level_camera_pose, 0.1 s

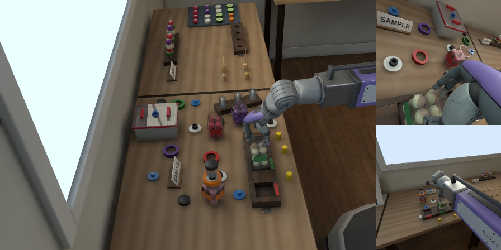R 145 943 1038, 10 99 -10, -70 15 70, 42, tips 15 16 122, 24 73 123, 6 73 123, -8 28 64, -17 31 57. Base. Camera 1071, -5 64 77, 100 9 0
R536736510510599490430515570042t500500500i500500500m500500500r500500500l500500500 B500500500

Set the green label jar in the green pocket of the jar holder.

R537737509508599493430511570027t501530491i499484497m500483494r500500499l501500501
